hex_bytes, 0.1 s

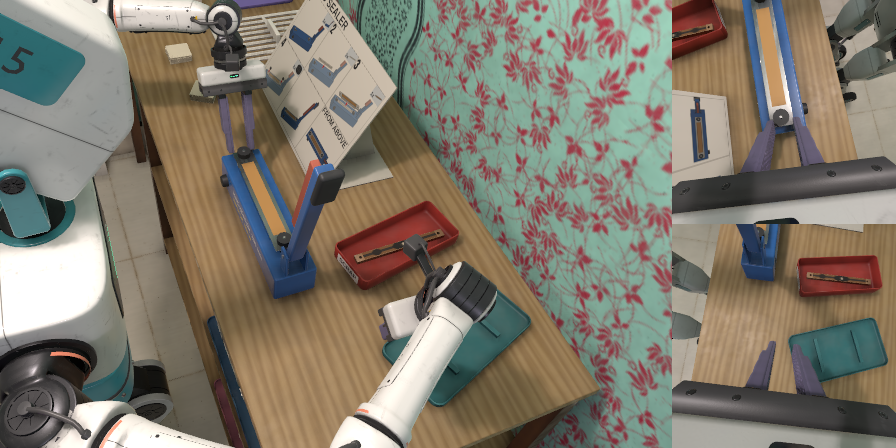R 184 863 518, -13 93 35, 93 0 36, 29. L -109 928 980, 13 93 -35, -93 0 -35, 32. Base. Camera 1028, 8 76 64, 100 -10 0

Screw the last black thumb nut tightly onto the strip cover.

800800800800800800C658B67F684880E7F57E6C1A800800800
